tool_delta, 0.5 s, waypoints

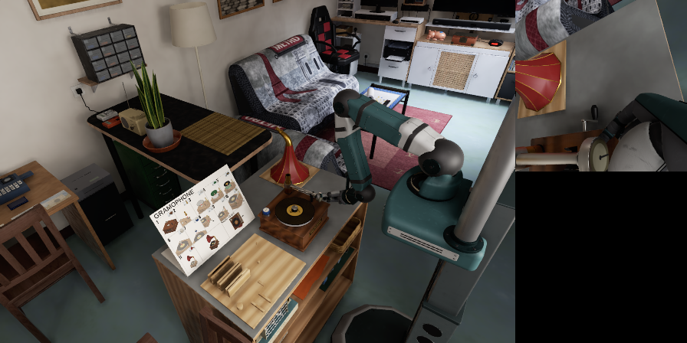R 212 957 1044, -91 27 32, 40 76 51, 25, tips 13 19 124, 14 73 125, 6 45 63. Base. Camera 1107, -4 60 80, 100 7 0

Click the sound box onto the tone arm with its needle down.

R499501496500500500485t503526493i504473492m500500500 B500500500
